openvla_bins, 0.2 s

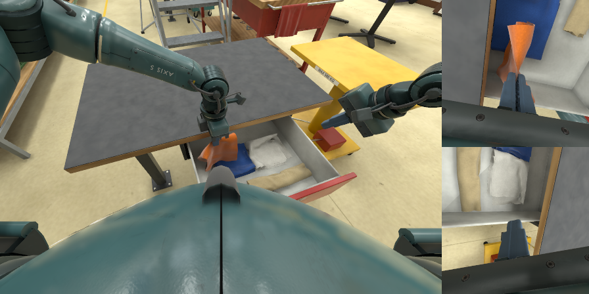R 304 -66 469, -29 19 94, -58 -81 -2, 0. L -19 -19 533, -1 57 82, 33 77 -54, 3. Base. Head 0 54. Camera 1224, 0 -58 -81

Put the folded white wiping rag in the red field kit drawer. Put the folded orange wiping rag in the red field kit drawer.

128 128 128 128 128 128 0 130 136 132 128 128 128 4 128 128 128 128 128
